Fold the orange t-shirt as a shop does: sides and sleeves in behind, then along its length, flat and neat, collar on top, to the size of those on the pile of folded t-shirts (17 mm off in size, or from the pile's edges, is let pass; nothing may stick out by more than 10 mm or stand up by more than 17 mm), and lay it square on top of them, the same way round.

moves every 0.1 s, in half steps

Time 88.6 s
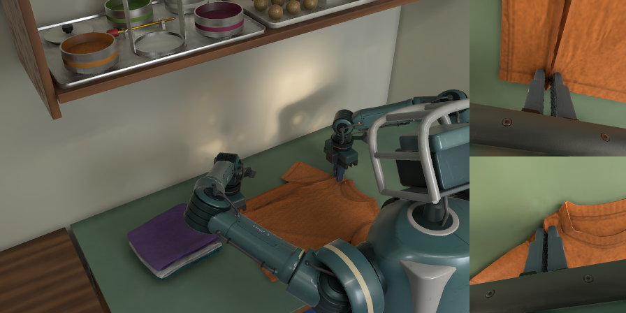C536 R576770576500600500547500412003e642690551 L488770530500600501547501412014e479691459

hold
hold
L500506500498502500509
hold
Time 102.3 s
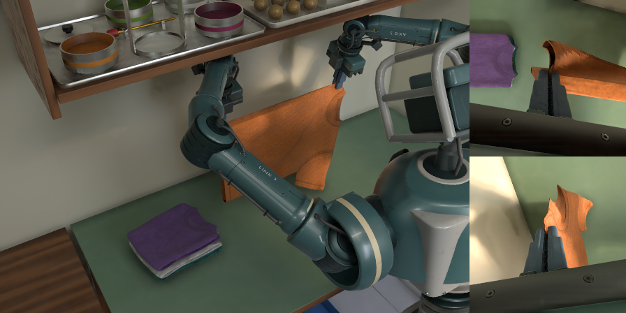C536 R570689587488597523546526415003e645639543 L484690541493596526589494545002e483639451

R500458500e502456500 L500456500e500456500
R500458500e502456500 L500458500e500456500
R498500501502500500500e501492502 L499500504502500500500e496492499
Re500506498 L499500504502500500500e500506498
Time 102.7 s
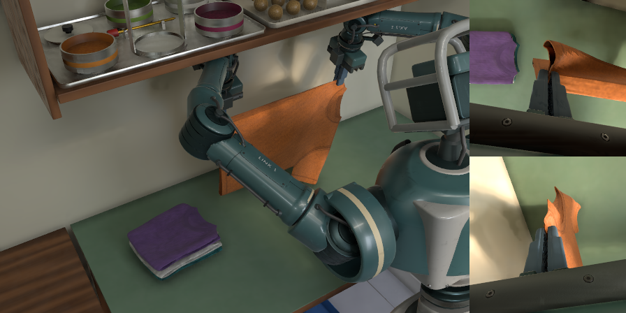C536 R571687587488597522546525415003e646635544 L484687540494597524589495545002e483635452

hold
hold
hold
hold
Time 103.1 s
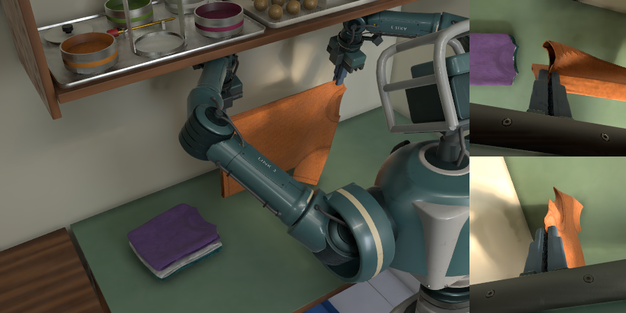C536 R571687587489597522546525415003e645636544 L483687540493597525589494545002e483636452

hold
hold
hold
hold
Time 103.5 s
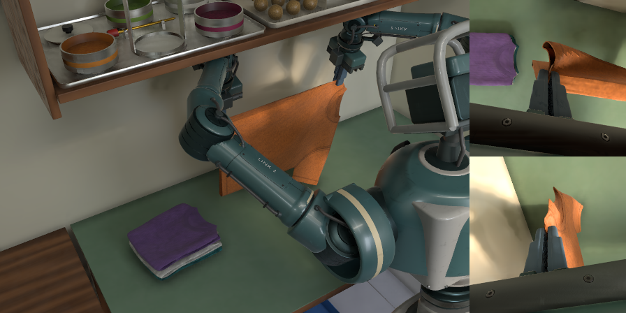C536 R571688587489597522546525415003e646636544 L483687540493597525589494545002e483636452

hold
hold
hold
hold
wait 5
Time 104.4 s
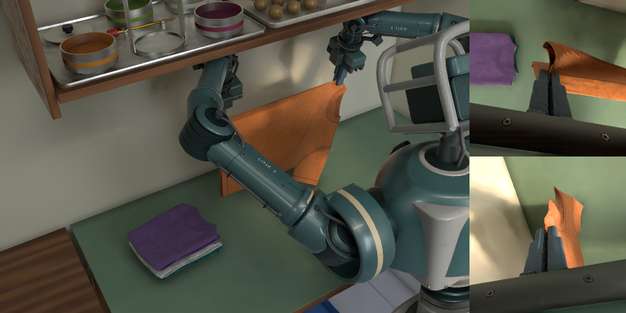C536 R571687587489597522546525415003e645636544 L483687540493597525589494545002e483636452

R500500502501500502500 L500498500504500501500
R499500504503500505500 L498498501505498503500
R497498505507500506500 L497498505507498504500
R496498509509500506500 L496500509509500504500
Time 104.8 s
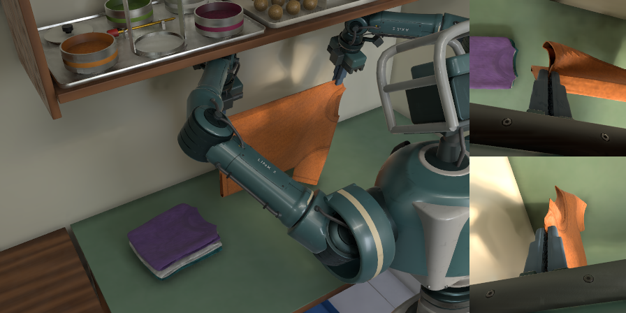C536 R570687588485596525545529416003e647636544 L483687541491595529589494546002e482635450

R495498513511500507500 L493500513511500507500
R492498517515500508500 L492498515513500507500
R489498518517500508500 L491498518517500508500
R489498520518500511500 L489498520518500511500
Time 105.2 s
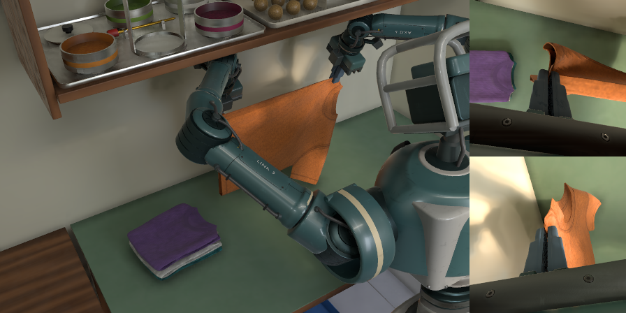C536 R568687591480592534543540419003e649636544 L481687545486591539589495545002e481635449

R489496520520500511500 L489496520520500511500
R488494522522500512500 L490494522520500511500
R489492520520500511500 L489494520520500511500
R489492520520500511500 L489492520520500511500
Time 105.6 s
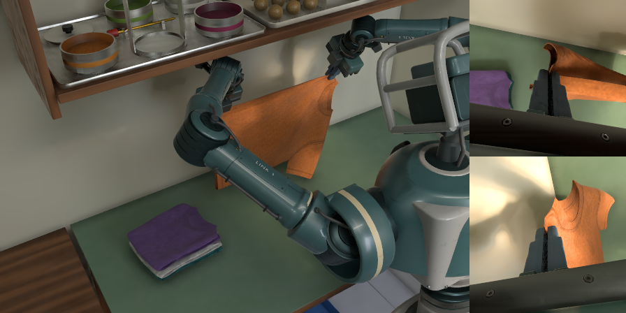C536 R566686595472584547539554426003e651637543 L479686549478583551589496545002e481635447

R489488520520500511500 L489488520520500509500
R489486520518500509500e503492495 L489486520518500509500
R491484520517502508500 L489486518517500508500
R491484518517502508500 L490486516516500510500
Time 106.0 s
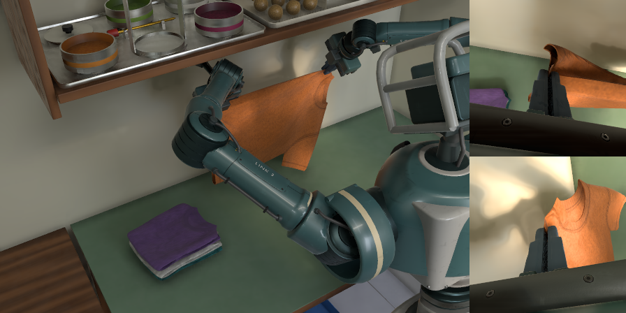C536 R563683600467575557535566433003e652636543 L476683553473574561590497544002e480635445

R492484515515500508500 L492484515515500508500
R495484511513500507500 L495486513511500507500
R496486509509500506500 L496488509509500504500
R496490507507500504500 L496490507507500504500e504492499
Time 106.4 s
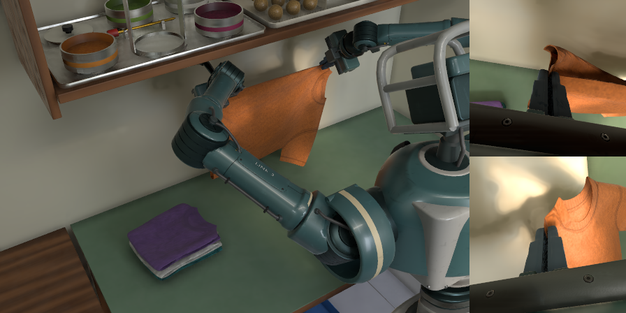C536 R562680602464569563531573439003e653636543 L475680555469568567590497544002e480635445

R497492505506500501500 L497494503505500503500
R499496504504500501500 L498496501
hold
L500498502
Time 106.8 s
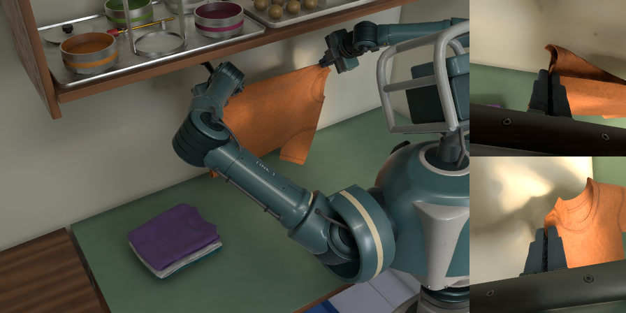C536 R562680603463567564531574440003e653636543 L475680556469566568590498544002e481634445

hold
L500500500
hold
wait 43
R500500498 L500502498
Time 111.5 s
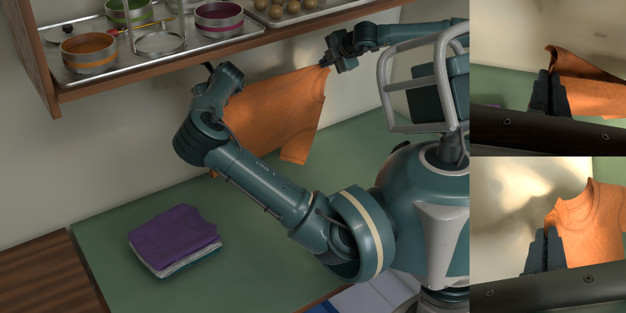C536 R562680603463567564531574440003e653636543 L475680556469566568590498544002e481634445

R501502496 L501502496
R503506495 L503506495
R506508493 L504508491498502500500
R507512489500500500500 L507514487
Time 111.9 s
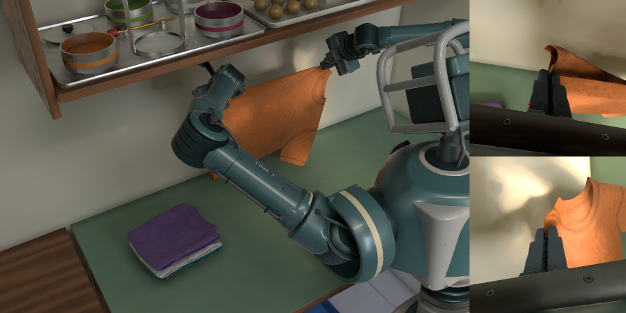C536 R563681601463567564531574440003e654636542 L475681555469567568590498543002e480634444

R508514485498500500500 L508516485498500500500e490512491
R511518482 L509518482e484520490
R511522480498500500500 L510522478497500497500
R514526477499500498500 L513526474
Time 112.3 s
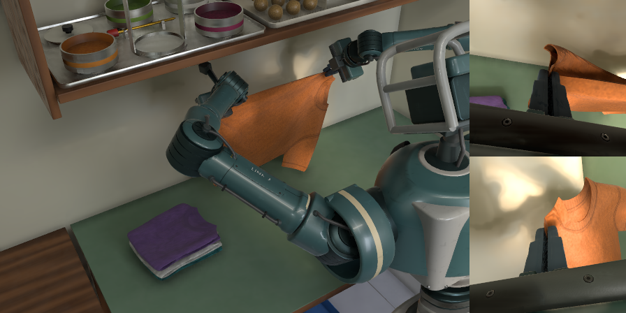C536 R565685597463568563531573439003e656637542 L478685551470568567590497543002e478637442

R515528473497500497500 L515528473496500499500
R516532469496500499500 L516532469496500499500
R518536467494500499500 L517536465494500499500
R519540464495500497500 L519540464495500497500
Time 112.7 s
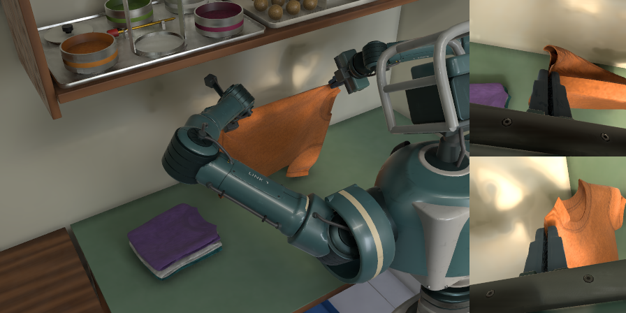C536 R569692591464571561532571437003e660638542 L482692544471570565590498543002e476638438

R521540464495500497500e519522505 L520540462495500497500
R522542462495500497500e521526505 L520544460495500497500e483522484
R522544462495500497500 L522544460494500499500e483528485
R520542462495500497500 L522542460492500498500
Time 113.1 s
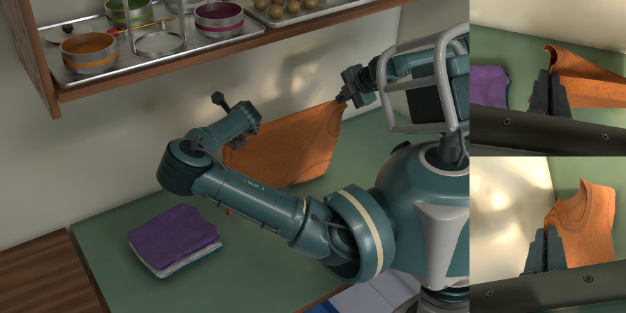C536 R573701583466574558535567434003e664643543 L486701536472573562590497543002e473642435

R520544460495500497500 L520542460493500496500
R522544462495500497500 L520542460495500497500
R522546462495502497500 L520544460495500497500
R522544462495502497500e515526506 L520546460493500496500
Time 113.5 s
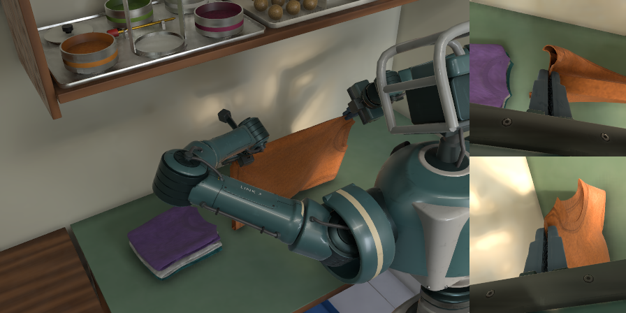C536 R578711574468577556536564432003e667646543 L491710527475577559590496544002e471646432

R520542462495500497500e517532506 L520546460493500496500e490522491
R521542464493500496500e514526503 L522542462494500499500e487532493
R520544462493500496500e510518502 L520544462494500499500
R520546462493500496500e505516503 L520544460493500496500
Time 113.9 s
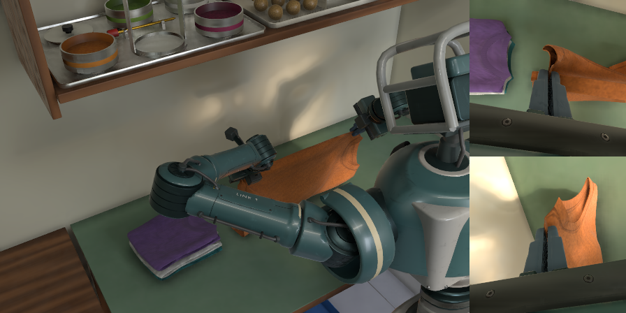C536 R582720566470580552537560429003e670651544 L496720519476580556590497544002e468652430

R522544462493500496500 L520544460493500496500
R522544462493500496500e509532504 L520544462493500496500
R520544462493500496500e511538505 L520544462493500496500
R522546462493500496500e507530504 L522544460491500496500e491534494
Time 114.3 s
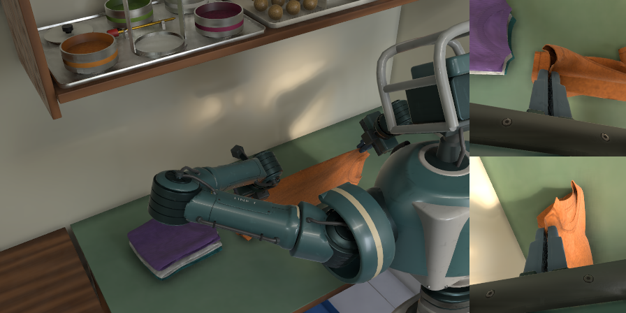C536 R587729558473584547539555426003e671657545 L500729511479583552590496544002e467655429

R522542462493500496500 L522544460491500496500e491538496
R520542462491500496500 L520542460491500496500
R520546462489500495500 L520542460491500496500
R522546462489500493500e505532503 L520544462489500493500
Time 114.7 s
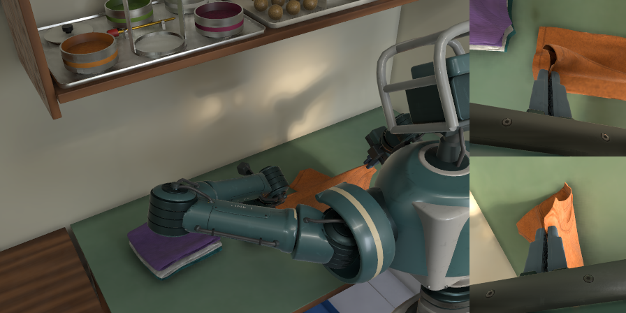C536 R592738550475587542541548423003e672661546 L505738503482587546590496544002e466662428

R522546460489500493500e503536503 L520546462487500493500
R520544462487500493500e501528502 L520544462487500493500e496532499
R521544464485500492500e499518504 L522544462487500495500e496536499
R522544462485500492500 L520546460485500492500
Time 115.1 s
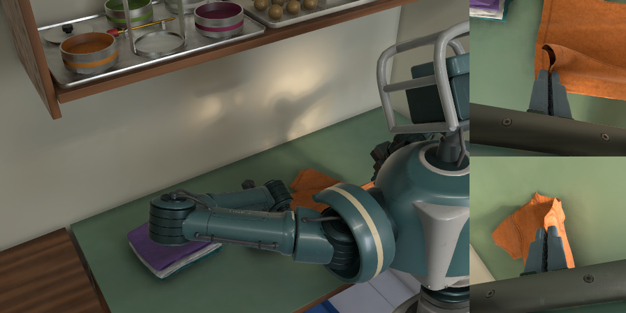C536 R596748542480592534543539419003e673668547 L510748494486592537589495545002e465668428

R520544462485500492500 L522542460487500493500
R520542460487500493500e500530502 L522542460487500493500
R522542460487500493500e506536500 L520542460487500495500
R521538464489500495500 L520536462489500495500
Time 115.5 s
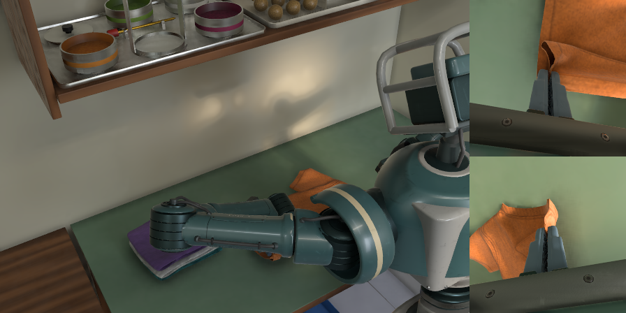C536 R601757534485596525545529416003e673674547 L515757486491595529589494545002e465673429

R519532466491500496500 L519532464491500496500e500534492
R516528467493500496500 L518530467493500496500e498532491
R516526469495500497500 L516526469495500497500e501522496
R517524471495500497500e505526495 L515522471497500497500e500512498
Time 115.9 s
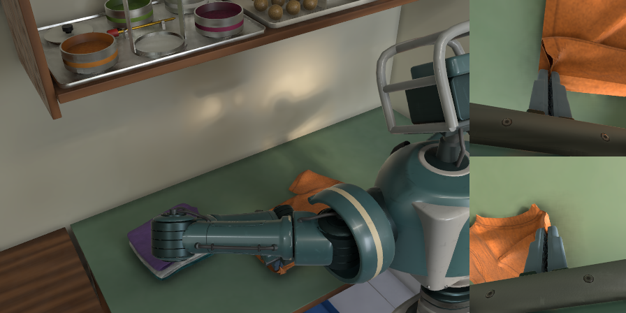C536 R605763527488597521546524414003e672677547 L519763479494597524589494546002e465679428

R515518475e512532493 L513518472496500499500e502512499
R512514478497500497500e512526493 L512514478496500499500e499516496
R511512482e503514497 L511512480e500520492
R508510483 L508510483498500500500e499520487
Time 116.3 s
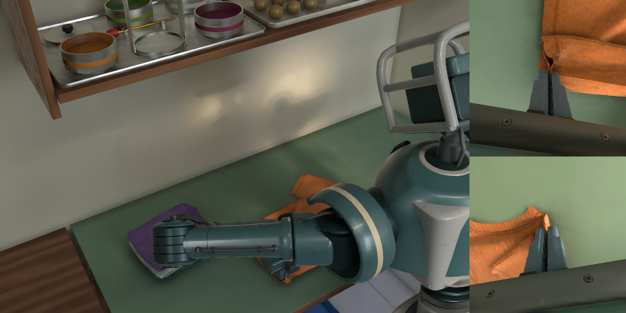C536 R607766523489598519546522414003e674683546 L521766475495597523589494546002e465682427

R507508487498500500500 L505508487e500516490
R504506491 L504506493498500500500
R503504495 L503502497
L500502498
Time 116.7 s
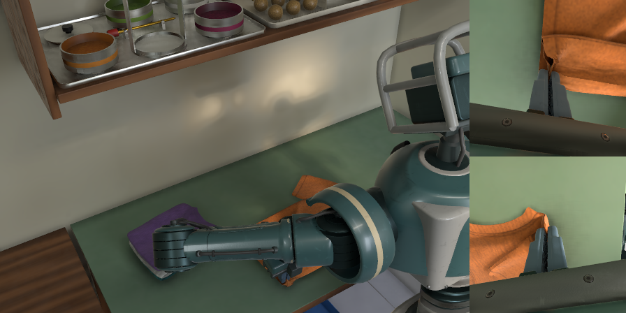C536 R608767521489598518546521414003e674684545 L522767473495597522589494546002e465684426

hold
hold
hold
L500500500501500496500
R500500498498500500500 L500498498502500492500
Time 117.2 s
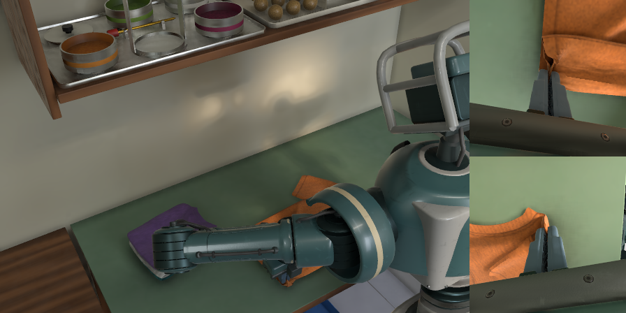C536 R608767521489598518546521414003e674684545 L522767473497597522589492546002e465684425

R503502497497500497500 L501498496506502485500
R503502495495502497500 L503500495505502479500
R503502495493502496500 L503502495507502471500
R504502493493500496500 L503502495510502467500e504496417
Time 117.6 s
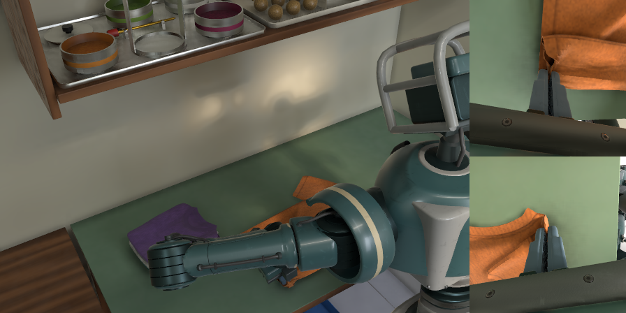C536 R609767520492599514546517413003e674683546 L523767472514595527586475544002e465682414

R504504493493500496500 L502500492511502466500
R504504493493500496500 L502500492511502466500
R504504493493500496500 L504500493511504466500
R504504491493500496500 L504500493511504466500e512498453
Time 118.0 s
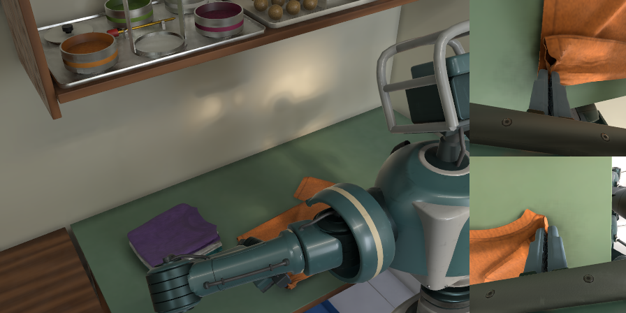C536 R610768519494599510547511412003e674683546 L523767470537586534578451539002e467681399

R504504491493500496500 L501500494510502469500
R503502495493500496500 L501500496506500475500
R503502497 L500500498504502483500
R503502497 L500500498502502490500
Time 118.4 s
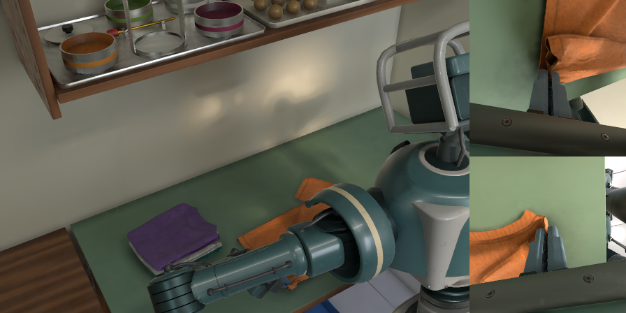C536 R610768518496600506547508412003e673683546 L524767470551577538569437536002e468681394

R503502497499500498500
L500500498500500498500
hold
hold
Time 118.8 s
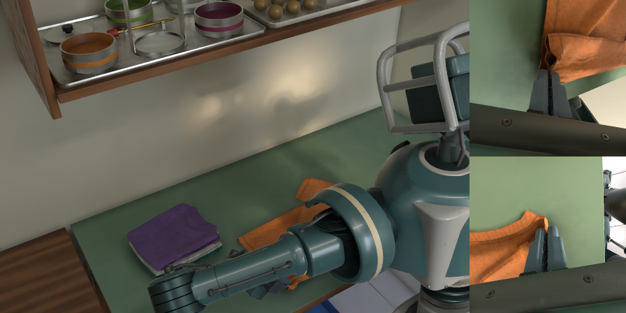C536 R610768517497600506547507412003e673683546 L524767469552576539568436535002e469681394

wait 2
R502500499500500500510 L504498501500500500510
R503500495500500500513 L506496501500500500513
R504500493 L506496501
R503500495500500500505 L504496501500500500505
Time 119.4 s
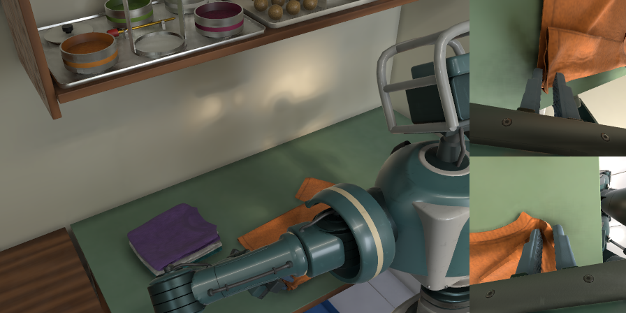C536 R611768517497600506547507412016e674683546 L525767470552576539568436535015e468681394

R503500495 L503496503
R503500495
R504500491496500499500 L495498495
R505500487493500496500 L486500488
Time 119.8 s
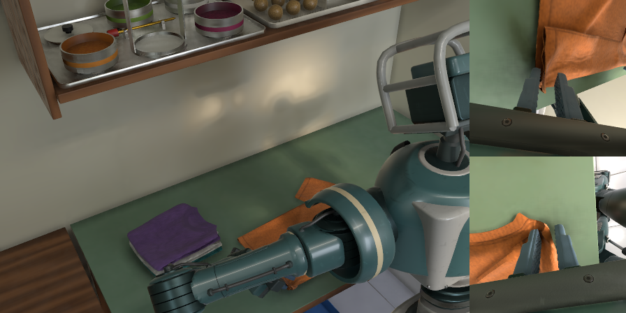C536 R612768515497600505547506412020e674683546 L525766470552576539568436535020e469681394

R508498483489500495500 L481498485
R508494483489500495500 L481496485
R510486486487500493500 L481488485
R507478487484500490500 L481480487
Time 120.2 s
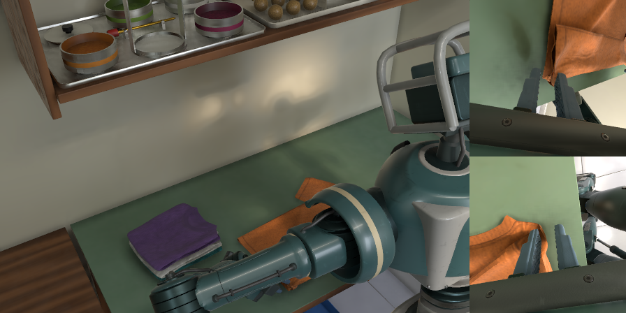C536 R614767512501600497547497412020e674682546 L521765466552576539568436536020e471679388

R503468497483500492500 L482470491
R497462503487500493500e497474503 L485464494
R497474503493500496500e495480503 L492476498500502500500
hold
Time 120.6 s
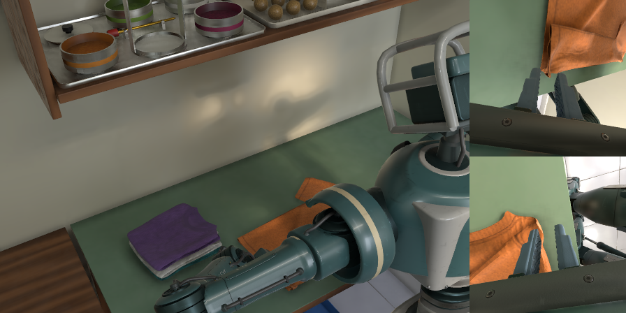C536 R614760512507599488546486412020e674678546 L518759465552576539568436535020e473677382

L500500500
hold
hold
R500498500 L500498500
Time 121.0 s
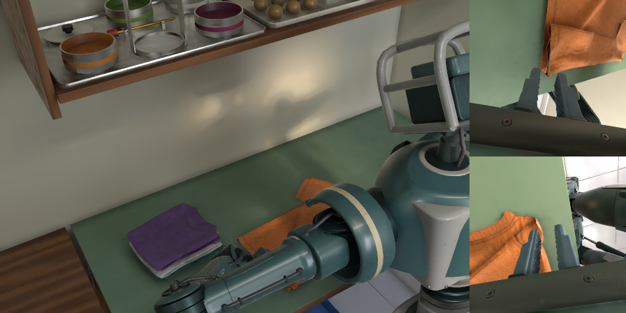C536 R614760512507599488546486413020e674678546 L518759465552576538568436535020e473677382

R500496500 L500496500
R500492502 L500494502
R499492504500500500503 L500492502
R495490505 L499490504501504502500
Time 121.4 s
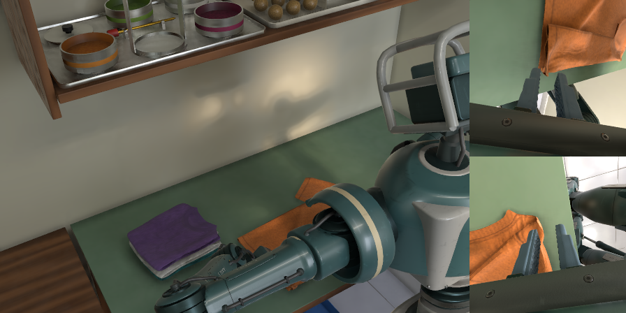C536 R613759512507599488546486412023e675677546 L518757465552576538568436535020e474677382

R492488508 L496488507501506504500
R486486515 L495486511501510504500
R483486520 L495486513500512506503
R477486525502498500500 L494486517500514508500
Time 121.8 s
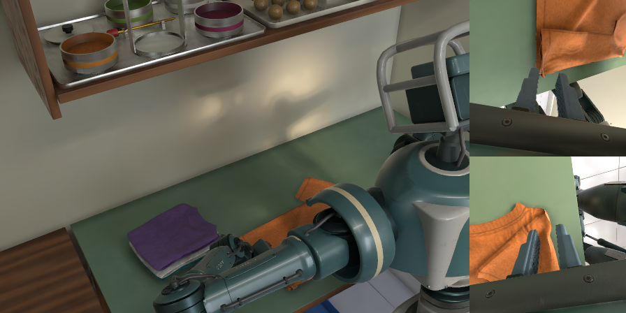C536 R610756516507599488546486412023e673676547 L516754467551578535574439529023e473677383

R474486529502498500504 L491486520500518508500
R469486534 L489488526501522511500
R466486537502500500504 L489490528501524511500
R461488542e472488512 L488490530501526513500
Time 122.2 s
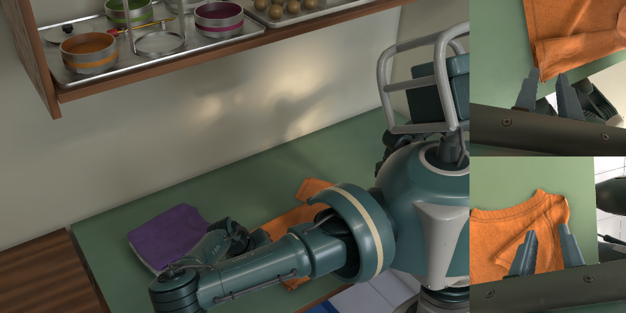C536 R603753523506599489547488413028e669674549 L514752473551582527581444516023e470677390

R458490543e468486513 L486490533502526515504e483496551
R458492545e466490512 L486492533502528515500
R455492549501498502503e468494511 L483494535502530515500
R455496551e467496510 L485498535502530515500
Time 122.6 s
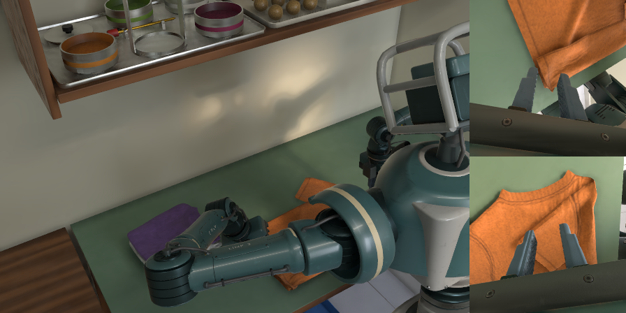C536 R594751532506599490548488413031e661672551 L511750480546587518589454497027e466677401

R454496552504500501500 L485496537502530515500
R452498552504500501500 L484498539502532517500
R452500552502500500503 L484502539502532517503
R452502554501498502500 L484504539502534517500
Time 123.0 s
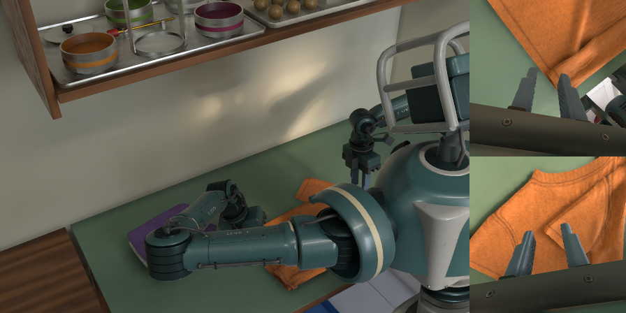C536 R583751543505599491548490413034e653672553 L507750488539592509590464476030e464676414

R450504553 L482504539502534517500
R450506552 L482506539502532517500
R452506552502500500500 L485508537502530517500
R452508552504500501500 L485510537502530517500
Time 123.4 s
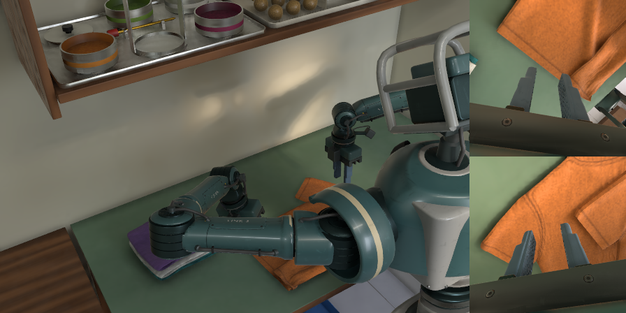C536 R573752554505600492549491413034e643674554 L503752496528596501585475454030e465675427

R455510551 L485510537502530515500
R457512549 L485512537502530515500
R457514547501500502500 L486514533502530515500
R458516543503498503500 L486518532502528515500
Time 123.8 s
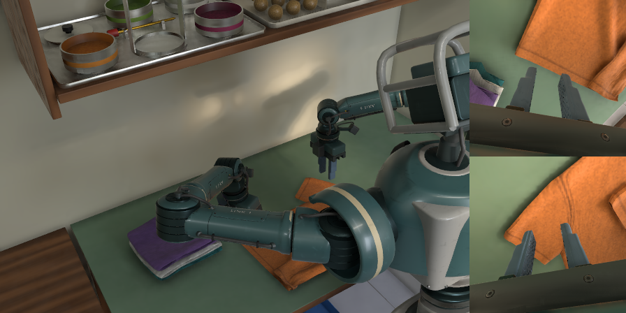C536 R563755565504600493549492413034e632677553 L500754504518598497575485436030e466675438

R461516542 L486518532501526513500e514494545
R463518540 L488520530501524513500
R468520537 L489520528501522511500
R471522532 L490522522501520511500
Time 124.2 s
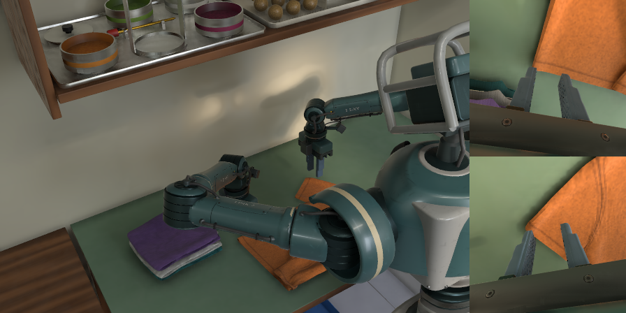C536 R556759572504600494550493413034e622681551 L497759510509600495564491424030e469675446

R473522526 L491522520502518509500
R478522523501500502500 L494522517502514507500
R483520518 L495522513500510506500
R491518512502500500500 L496520507501506504500
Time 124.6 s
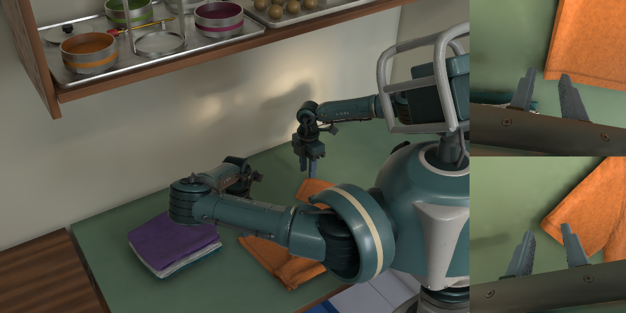C536 R551764577503600495550494413034e614685548 L496763513503600495557494418030e471677451

R495518505 L497518503
R498514501 L498514501
R500512500 L500512500
R502510500 L502510500
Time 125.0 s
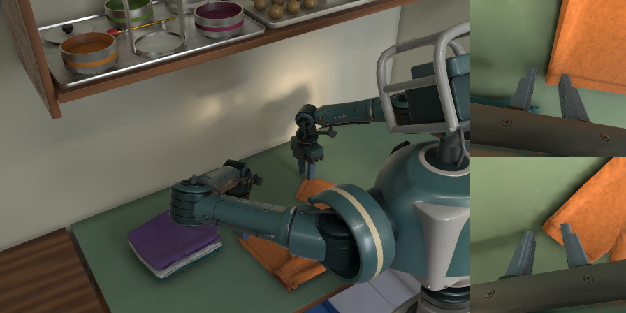C536 R551767577503600495550495413034e612687547 L495766513503600496556495418030e472679452

R500508500 L502508500
hold
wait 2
R500500500
R500504500 L500502498
